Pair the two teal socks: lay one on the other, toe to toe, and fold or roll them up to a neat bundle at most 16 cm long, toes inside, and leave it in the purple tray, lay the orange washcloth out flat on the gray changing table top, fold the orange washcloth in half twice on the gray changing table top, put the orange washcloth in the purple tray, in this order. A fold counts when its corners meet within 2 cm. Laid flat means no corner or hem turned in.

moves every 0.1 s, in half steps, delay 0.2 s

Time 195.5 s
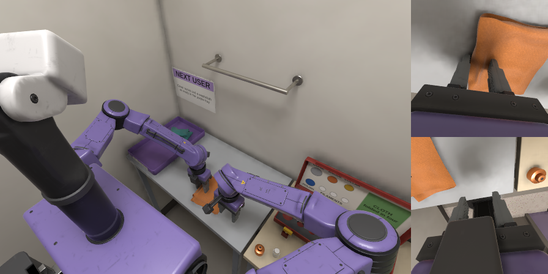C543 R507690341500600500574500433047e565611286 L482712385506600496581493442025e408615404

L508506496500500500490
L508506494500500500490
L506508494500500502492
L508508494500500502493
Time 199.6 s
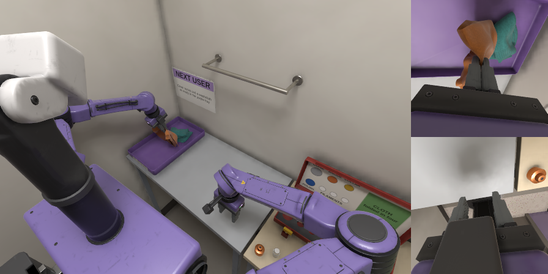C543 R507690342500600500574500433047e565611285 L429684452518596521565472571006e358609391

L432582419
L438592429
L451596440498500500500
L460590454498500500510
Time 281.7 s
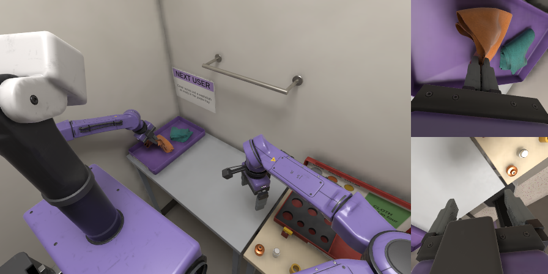C543 R527664345500600500531500405090e568601272 L420693448527592530555460573007e344620379

hold
hold
hold
L495514486500506502500
L492530470500510506500
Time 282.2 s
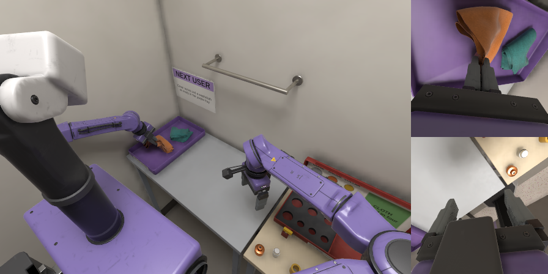C543 R527664345500600500531500405090e568601272 L420694448527592530555460573007e344620379

L488544459498512508500
L488548455496512508500
L488550459495512510500
L490552464493510510500
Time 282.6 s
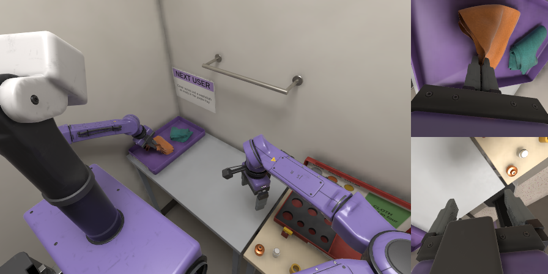C543 R527664345500600500531500405090e568601272 L418700442525593528561463570007e343621378

L491552472491508512500
L493546478489504513500
L493532486
hold
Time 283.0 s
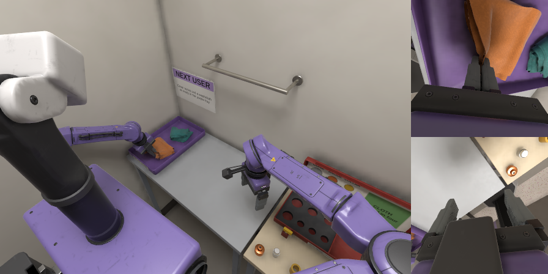C543 R527664345500600500531500405090e568601272 L417708438520596522566470569007e345620380

L498506498498500502500
hold
hold
hold
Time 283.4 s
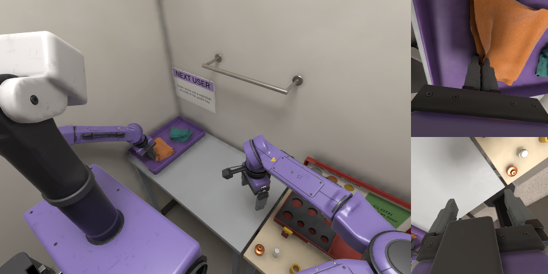C543 R527664345500600500531500405090e568601272 L417709437518596521567472569007e346619381

L498502496492500506509
L494500492487500511521
L491498488483500515500
L489496489483500517510
L489496489485500515500
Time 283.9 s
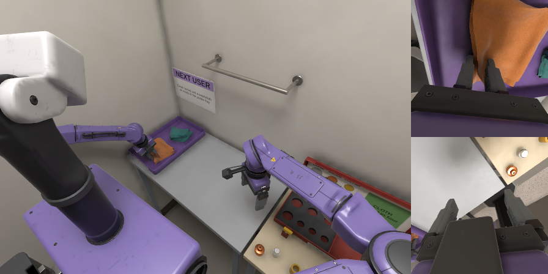C543 R527664345500600500531500405090e568601272 L416709436514598516568479570028e348618383

L491494488487500513500
L493482490490500508500
L498466492492500506504
L504450492494500504500
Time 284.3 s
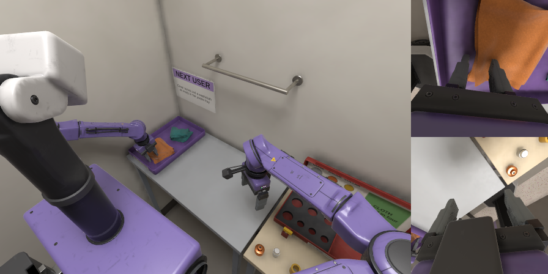C543 R527664345500600500531500405090e568601272 L414708434507599508569489572038e350616385

L510438492494500504500
L518432491494500504500
L520434491494500504500
L516450493
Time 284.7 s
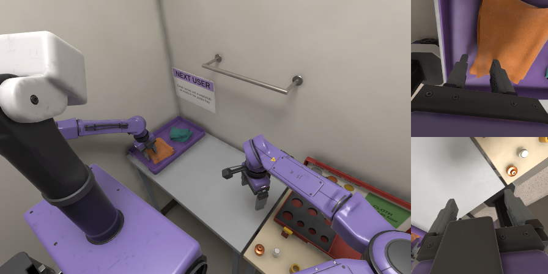C543 R527664345500600500531500405090e568601272 L415700433505600506569493572042e349616384

L510472495498500502503
hold
hold
hold
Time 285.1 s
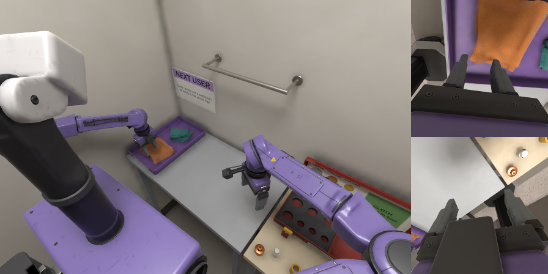C543 R528664345500600500531500405090e568601272 L417693432504600504569494572045e349615384

L500500500
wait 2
L503508510498476502491
L507516518494452502483
L509522526492430502500
